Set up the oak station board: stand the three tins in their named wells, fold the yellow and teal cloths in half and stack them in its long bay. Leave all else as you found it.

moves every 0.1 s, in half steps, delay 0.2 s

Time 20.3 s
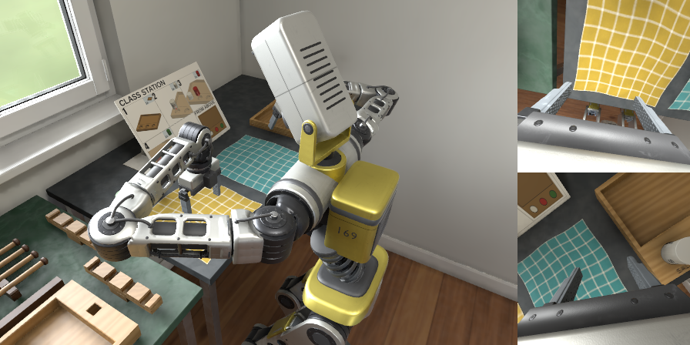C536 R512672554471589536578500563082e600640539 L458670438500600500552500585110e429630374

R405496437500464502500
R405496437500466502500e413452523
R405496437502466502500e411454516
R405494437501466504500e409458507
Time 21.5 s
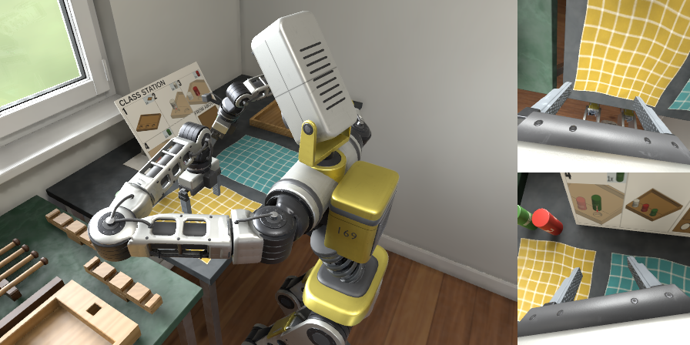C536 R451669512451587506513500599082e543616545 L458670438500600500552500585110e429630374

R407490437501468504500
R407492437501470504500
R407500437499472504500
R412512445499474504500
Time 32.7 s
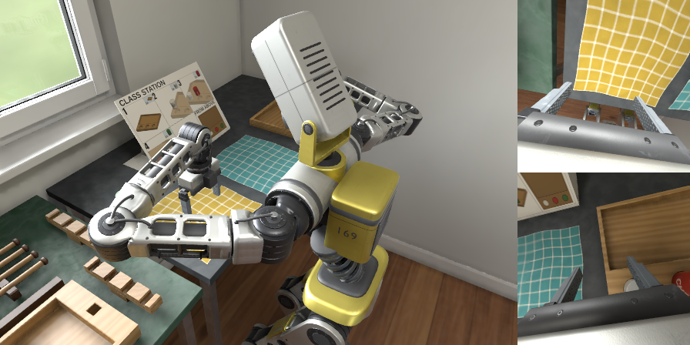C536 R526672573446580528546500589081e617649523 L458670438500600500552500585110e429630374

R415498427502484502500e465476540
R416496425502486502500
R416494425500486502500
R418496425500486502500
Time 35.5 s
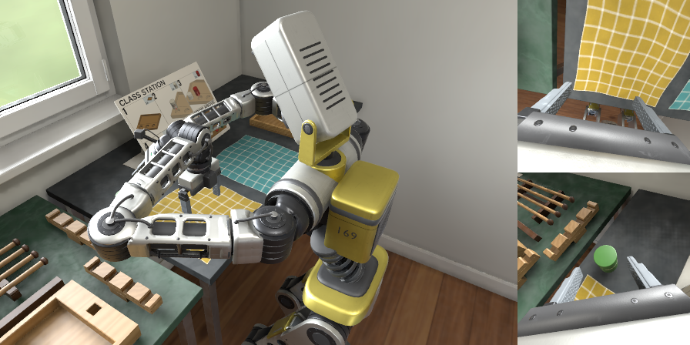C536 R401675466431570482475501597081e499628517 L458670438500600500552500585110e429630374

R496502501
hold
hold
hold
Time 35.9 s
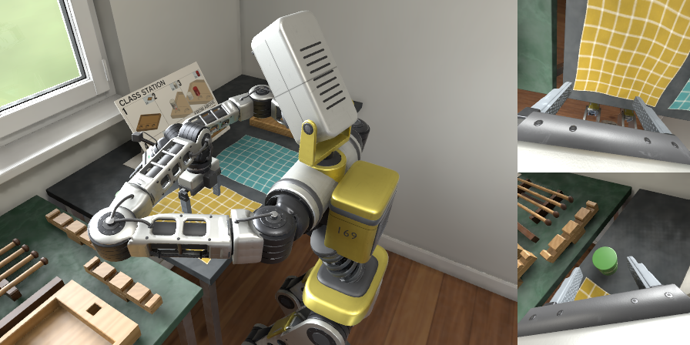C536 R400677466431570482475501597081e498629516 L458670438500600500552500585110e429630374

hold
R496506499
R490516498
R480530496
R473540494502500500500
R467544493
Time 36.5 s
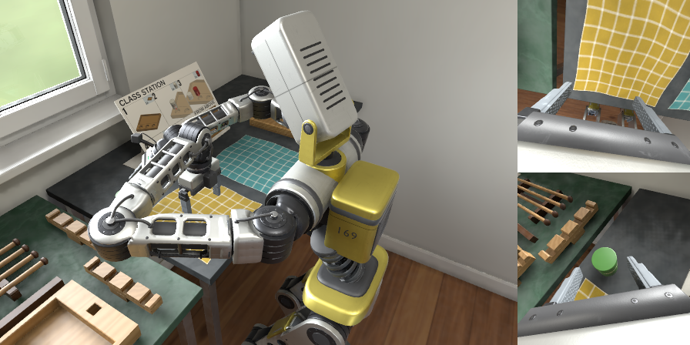C536 R399678466431570482476501597081e497631515 L458670438500600500552500585110e429630374

R467542493
R475532495
R482518496500500500460
R490508498500502500460
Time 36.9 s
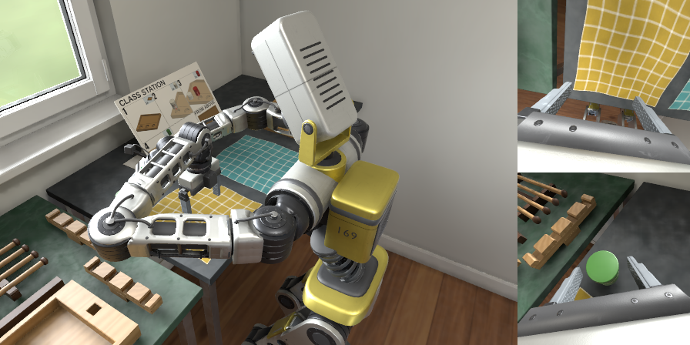C536 R392687465431570483475500597081e493637508 L458670438500600500552500585110e429630374

R496504497500500500463
R498504502500500500500
hold
hold
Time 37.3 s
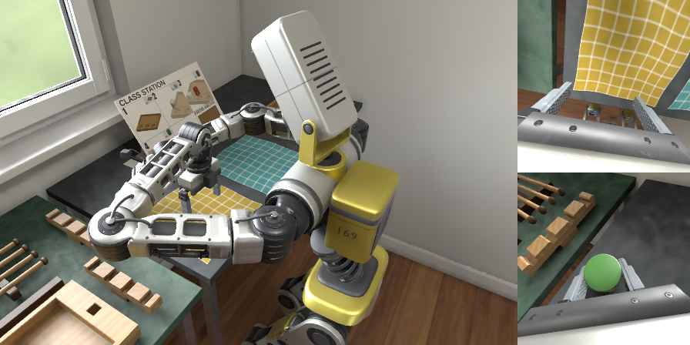C536 R390689464431570483476500597052e492639505 L459670438500600500552500585110e429630374

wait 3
R502492502
R509476508500502500500
R525458526500504500500e520458539
R547452547500508500500e534450562
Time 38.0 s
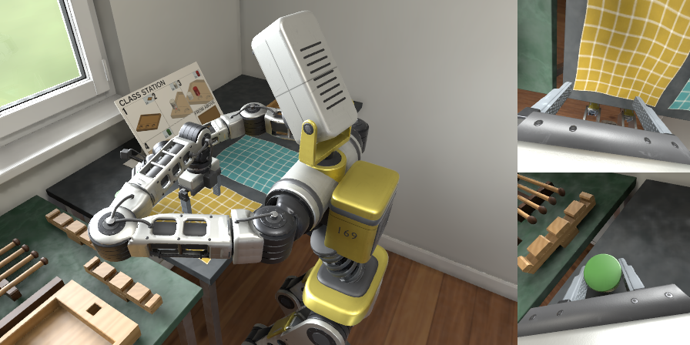C536 R390689464431570483476500597052e492639505 L458670438500600500552500585110e429630374

R564462565500510500500
R575474573500510500500
R578482578500512498500
R579490580500512498500
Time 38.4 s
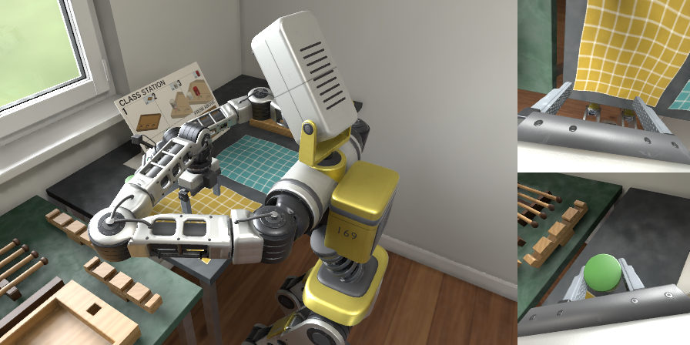C536 R399680473429570487481500598052e499630517 L458670438500600500552500585110e429630374

R581496581500512500500
R581498581500512500500e583486562
R581498581500514498500
R579498580500514498500
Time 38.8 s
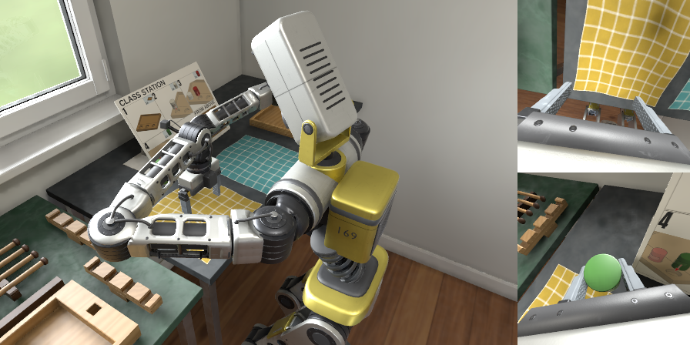C536 R416678490428569493490499599052e515627534 L458670438500600500552500585110e429630374

R579500580500512500500
R581498581500512500500e598500537
R581496581500514500500
R579496582500514498500
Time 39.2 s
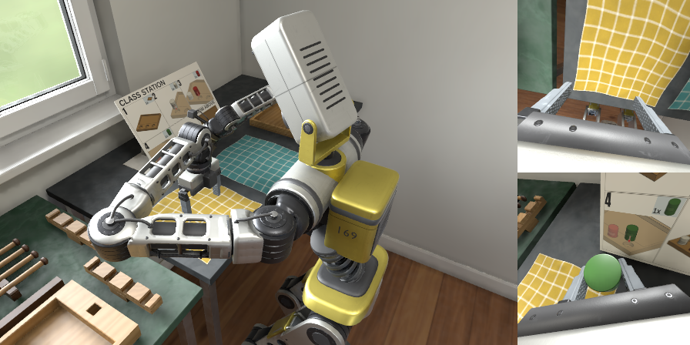C536 R434677508428569500500500600052e534626545 L458670438500600500552500585110e429630374

R579496582500514498500
R577494582500514500500
R577492582500514500500e598508498
R579492582500514500500
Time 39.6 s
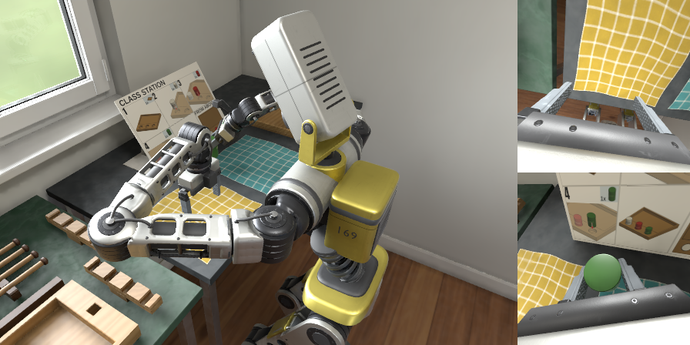C536 R451676525429570507510500600052e556628550 L458670438500600500552500585110e429630374

R577490582500514500500
R576490584500514498500
R577490582500514498500
R577490582500514500500
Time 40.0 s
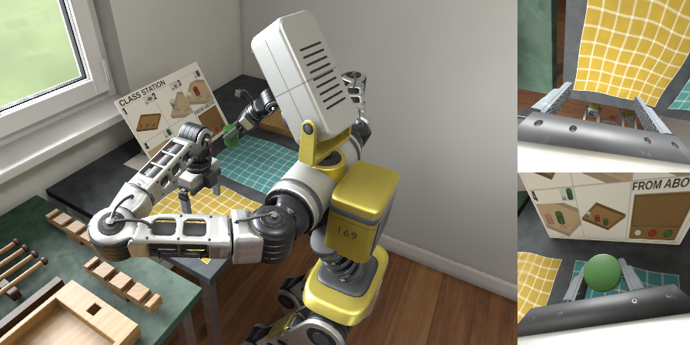C536 R468674543429569515520500598052e578631548 L458670438500600500552500585110e429630374

R576488584500514500500
R576486584500516500500
R577486582500516500500
R577486582500514500500
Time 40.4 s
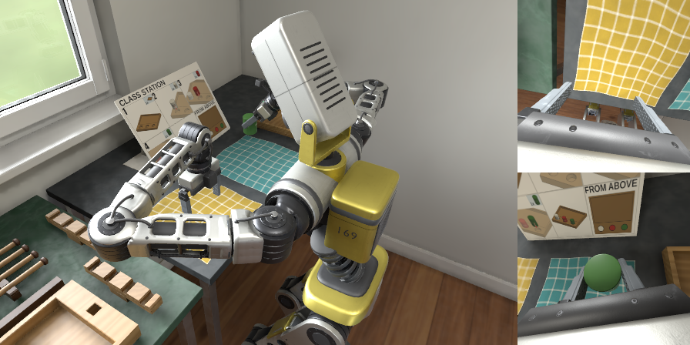C536 R485672561432570522530500595052e595637542 L458670438500600500552500585110e429630374

R576488584500514500500e532524474
R576488584500516500500
R577486582500516500500
R579488580500516498500
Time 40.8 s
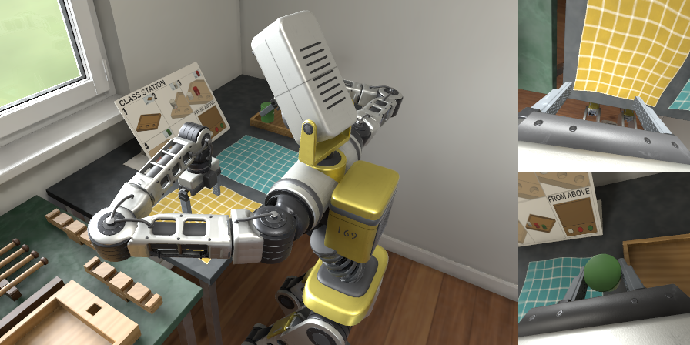C536 R502669579434570529541500591052e604641536 L458670438500600500552500585110e429630374

R582488579502516498500
R582490579502514500500
R582492579500514500500e503508496
R582492577500516500500e500510498
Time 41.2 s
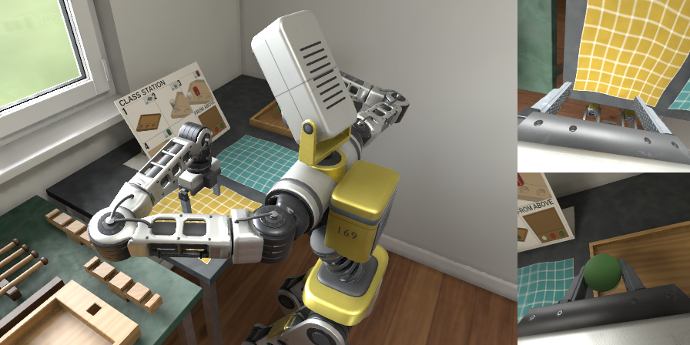C536 R520666596439570537551500586052e609643532 L458670438500600500552500585110e429630374

R585494573500516500500
R589496570500514500500
R593500565500514500500
R596506559502514498500
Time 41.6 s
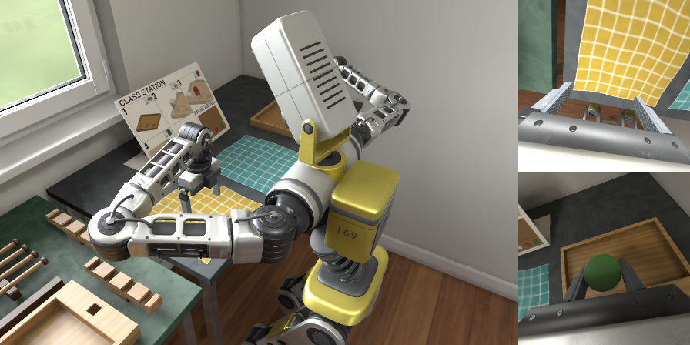C536 R538665613443570543560500580052e609645532 L458670438500600500552500585110e429630374

R598516547502514498500
R598528537500512500500e506510491
R586544528500510500500e504518493
R565556520500508500500e503516495
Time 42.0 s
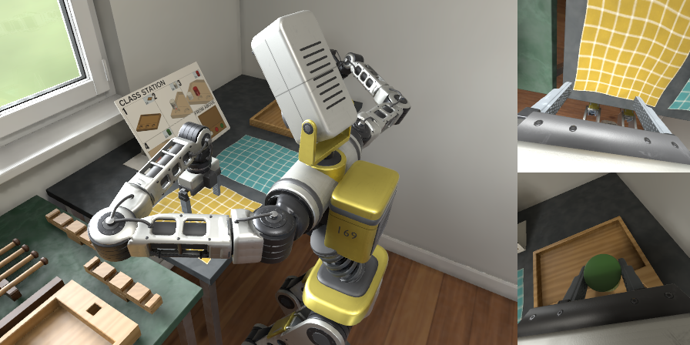C536 R559666626447570549568500574052e609644532 L458670438500600500552500585110e429630374

R536546512e503506496
R513530505
R502516500500502498500
R502510500
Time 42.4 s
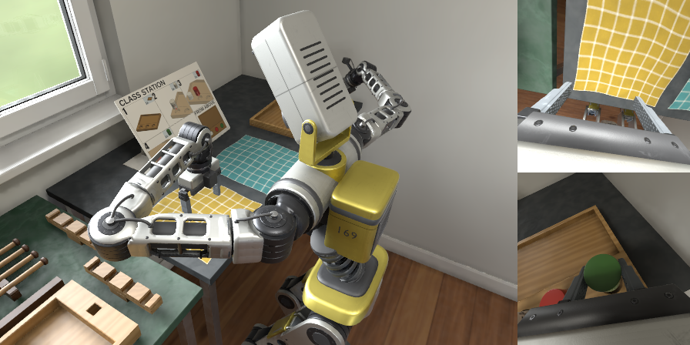C536 R573677630450569551571500570052e610647531 L459670438500600500552500585110e429630374

hold
R500500500
hold
hold
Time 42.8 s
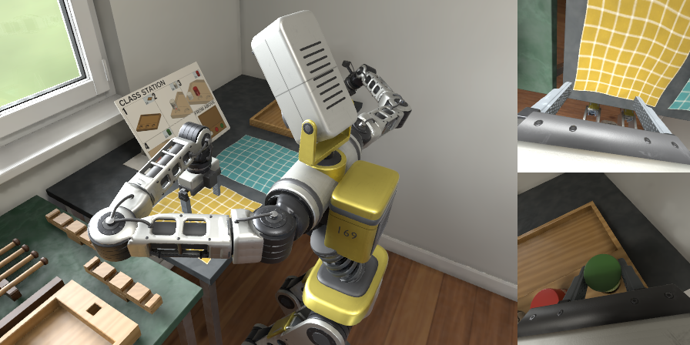C536 R574679630451570552572500569052e610647530 L458670438500600500552500585110e429630374

R500498498500500502500
hold
hold
R500498500
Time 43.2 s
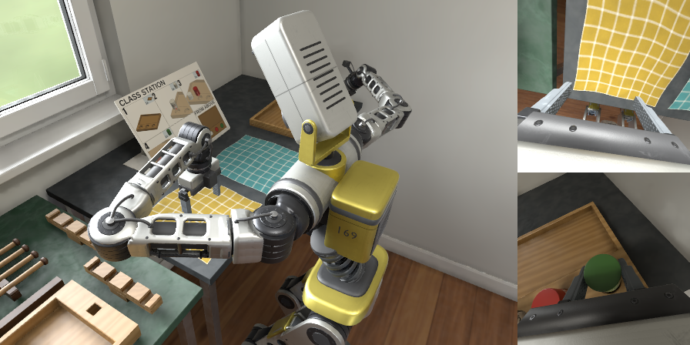C536 R574679630450570552572500569052e610647530 L458670438500600500552500585110e429630374

hold
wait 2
R500504498
R502510498
R502512498
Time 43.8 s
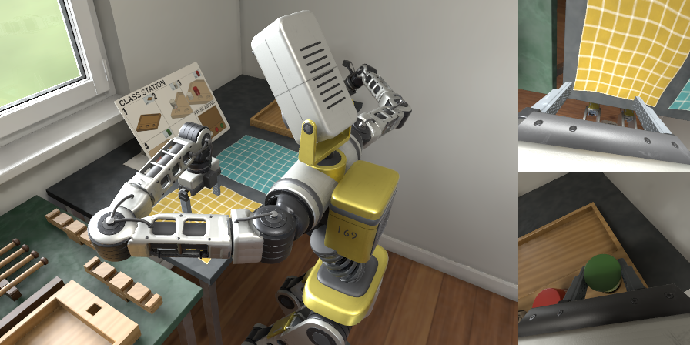C536 R574679630450569552572500569052e610647530 L458670438500600500552500585110e429630374

R500510498
R500510498
R500510500
R500510500
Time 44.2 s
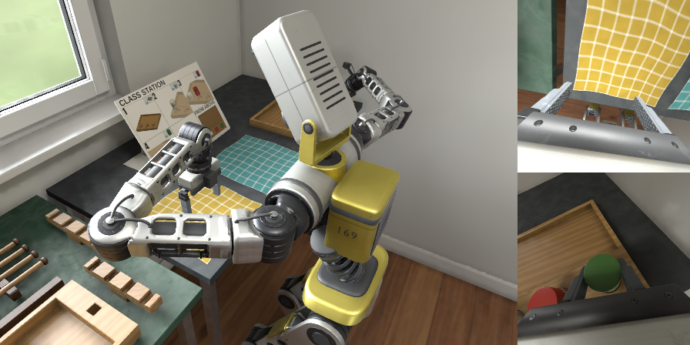C536 R574681630450569552572500569052e611648530 L458670438500600500552500585110e429630374

R500508500
R500510500
R500510500
R500510500
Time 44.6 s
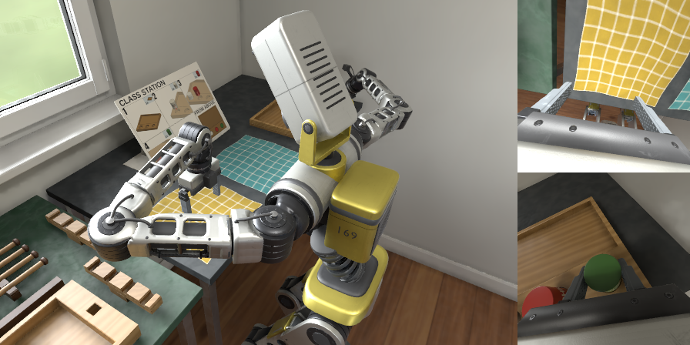C536 R574683630450569552572500569052e611648530 L458670438500600500552500585110e429630374

R500510500
R500510500
R500510500
hold
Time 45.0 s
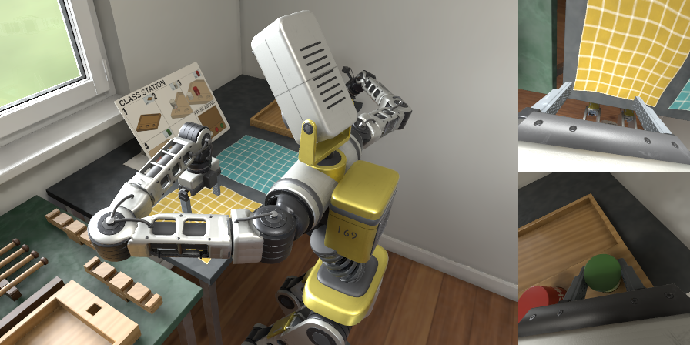C536 R574685630450569552572500569052e611648530 L458670438500600500552500585110e429630374

hold
hold
R500502500500500500500
hold
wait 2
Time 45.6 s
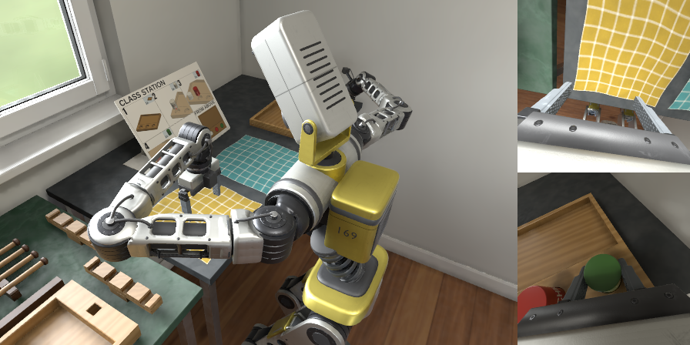C536 R574686630450569552572500569052e611648529 L458670438500600500552500585110e429630374

R500500500
hold
hold
hold
R500500500500500500529
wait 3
R500498500 L500500500500498500497
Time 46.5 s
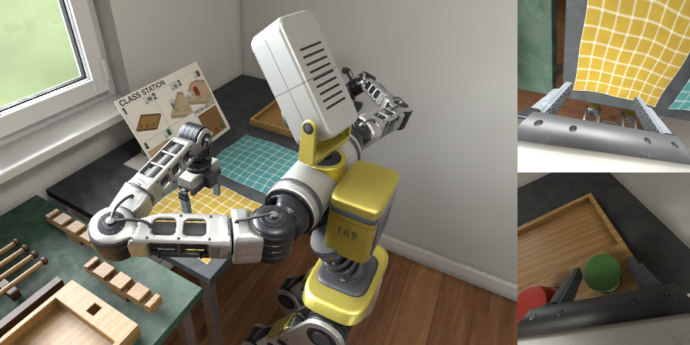C536 R574686630450569552572500569081e611648529 L458670438500600500552500585110e429630374

R505490497 L496502499500492500500
R508476489498500500500 L490506498500482500490
R515452479498498500500 L480512496500468500500
R517426469498496498497 L472516496500456500489
R512414453495492495500 L468518495500446500500
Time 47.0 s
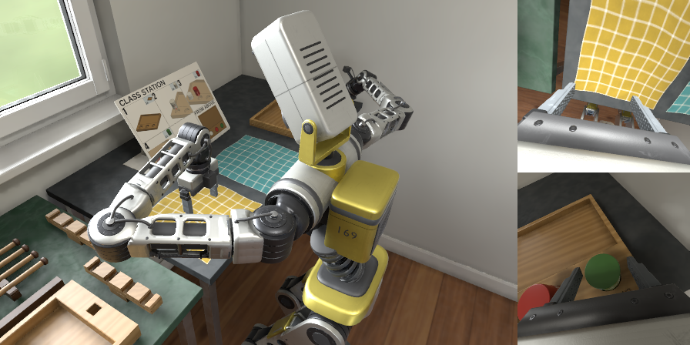C536 R575683629450569552572500569081e612648529 L458671438500600500546500589099e429630373

R496422440490488490494e510494492 L468520495500442500490
R468460428483478482500 L466520495500440500500
R441496420482470478496 L466520495500440500490
R426516415484466478500 L466520495500440500500
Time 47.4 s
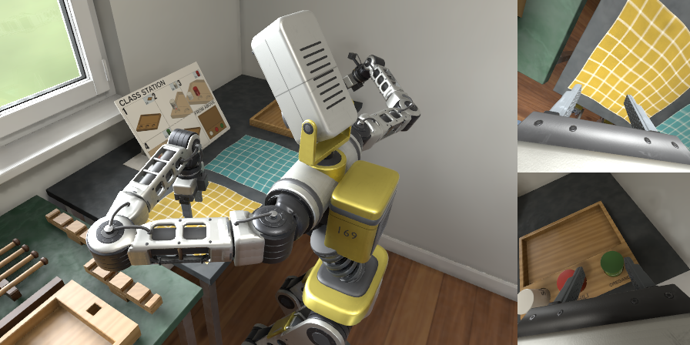C536 R577667619450573546568500573072e615647525 L451674437500600500509500600078e429632370

R423520412487464483497 L466520495500440500489
R423520412489462485500e497500504 L466520495500440500500
R424516412491462486500e495504505 L464520495500442502490
R424512414494462489500 L466522495500442502500
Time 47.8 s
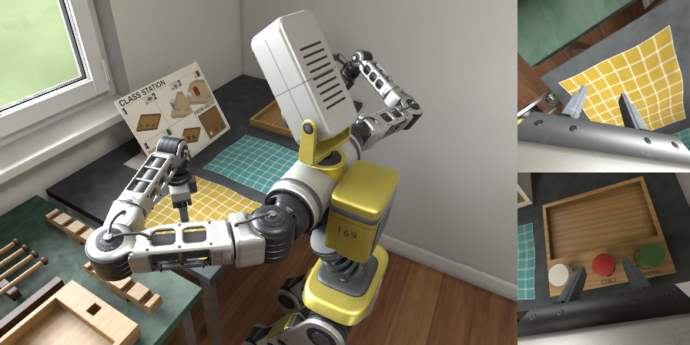C536 R563668601454585526549499587065e616644524 L444679436501600500464500593057e430634366

R424512412496462489496 L466528495500442500493
R424510412496462489500 L472546496500448500500e502512490
R424508412496462491500 L478558497500460500500
R428510413498464491500 L488548498500478500500
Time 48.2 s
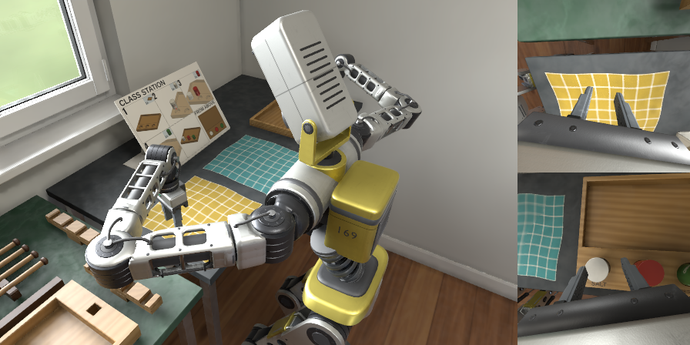C536 R547671583458590511523499597061e615644526 L436684435500600500427500568040e430637363

R428508413498464491496e472494527 L494532499
R428508415500464492500 L498516500
R428508417500464490500 L500508500502500500500
R430508416500466490500
